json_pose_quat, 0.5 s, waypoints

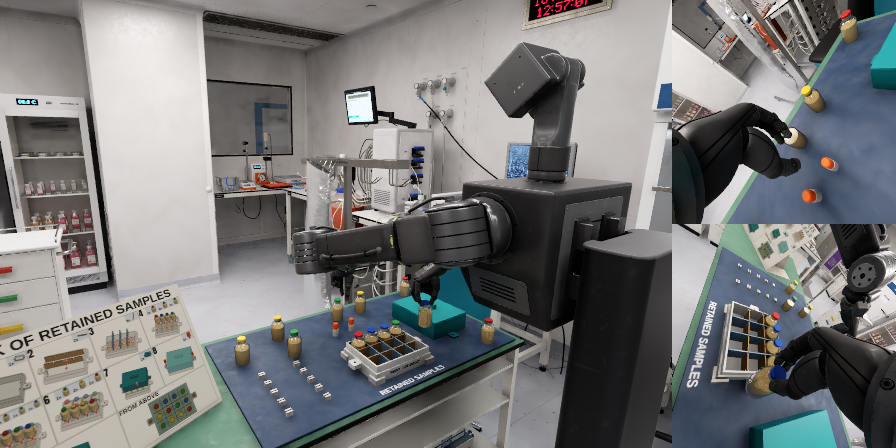R 390 -67 1064, -1 -1 -100, 55 83 -2, 18, tips 12 23 105, 20 53 106, 6 53 106, -8 34 52, -18 33 47. L 622 49 1025, -1 0 -100, -92 40 1, 29, tips 12 -19 105, 20 -60 105, 5 -61 106, -8 -34 55, -18 -33 50. Base. Camera -328 695 1515, 82 -53 -22, -54 -84 1
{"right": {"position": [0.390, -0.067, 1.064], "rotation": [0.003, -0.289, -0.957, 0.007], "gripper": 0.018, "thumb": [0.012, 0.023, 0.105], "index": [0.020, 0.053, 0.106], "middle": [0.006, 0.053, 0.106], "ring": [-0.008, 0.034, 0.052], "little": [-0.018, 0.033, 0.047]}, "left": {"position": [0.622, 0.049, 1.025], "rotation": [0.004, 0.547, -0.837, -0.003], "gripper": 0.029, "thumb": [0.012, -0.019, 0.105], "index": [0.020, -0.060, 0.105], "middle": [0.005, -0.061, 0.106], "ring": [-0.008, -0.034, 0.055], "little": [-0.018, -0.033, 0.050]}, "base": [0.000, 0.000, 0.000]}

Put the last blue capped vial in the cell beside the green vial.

{"right": {"position": [0.412, -0.016, 1.043], "rotation": [0.002, -0.383, -0.924, -0.002], "gripper": 0.003, "thumb": [0.013, 0.030, 0.103], "index": [0.019, 0.049, 0.105], "middle": [0.005, 0.051, 0.105], "ring": [-0.008, 0.034, 0.053], "little": [-0.017, 0.033, 0.047]}, "left": {"position": [0.690, 0.040, 1.013], "rotation": [0.000, 0.608, -0.794, -0.001], "thumb": [0.013, -0.019, 0.105], "index": [0.020, -0.059, 0.105], "little": [-0.018, -0.033, 0.049]}}
